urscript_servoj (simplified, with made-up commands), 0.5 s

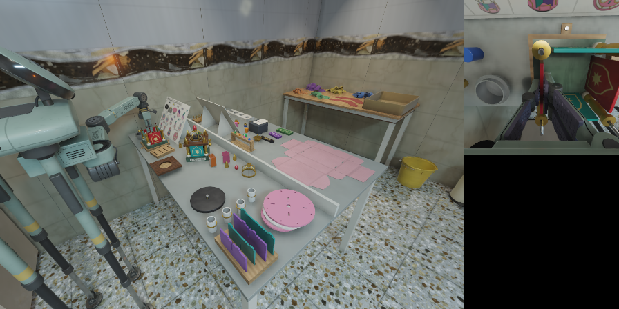R joints -88 102 84 61 82 101 26, 574 535 102, 0 0 -100, -1 -100 0, 4. Torso joints 574. Base. Camera 265 -942 663, 51 70 -51, 79 -61 -4
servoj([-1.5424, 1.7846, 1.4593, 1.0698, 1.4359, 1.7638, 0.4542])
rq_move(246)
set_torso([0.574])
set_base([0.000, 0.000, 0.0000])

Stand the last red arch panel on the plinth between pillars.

servoj([-1.5428, 1.7838, 1.4596, 1.0704, 1.4363, 1.7630, 0.4543])
rq_move(221)
set_base([0.000, 0.000, -0.0002])
